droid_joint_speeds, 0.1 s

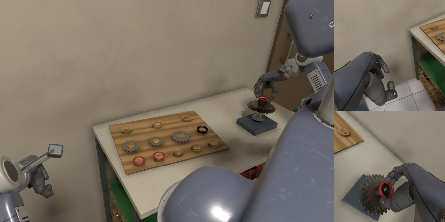R joints 94 68 -49 91 71 -91 -11, 389 -548 947, 2 0 -100, 99 -12 2, 38, tips 15 20 124, 23 73 125, 7 73 125, -10 43 56, -22 42 51. L joints 66 52 -47 100 67 -86 5, 502 302 913, 6 -33 -94, -98 15 -11, 11, tips 17 -28 107, 18 -65 108, 6 -44 74, -10 -40 66, -21 -39 60. Torso joints 462. Base. Camera -21 383 1405, 63 -58 -51, -66 -75 4

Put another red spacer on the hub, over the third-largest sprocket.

[0.01, 0.00, 0.00, 0.02, 0.01, -0.01, 0.01, 0.76, 0.000, 0.000, 0.000, 0.000, 0.000, 0.000, 0.000, 0.000, 0.000, 0.000, 0.000, 0.000, 0.000, 0.000, 0.000, 0.00, 0.00, 0.00, 0.00, 0.00, 0.00, 0.00, 0.88, 0.000, 0.000, 0.000, 0.000, 0.000, 0.000, 0.000, 0.000, 0.000, 0.000, 0.000, 0.000, 0.000, 0.000, 0.000, 0.000, 0.000, 0.000, 0.00]
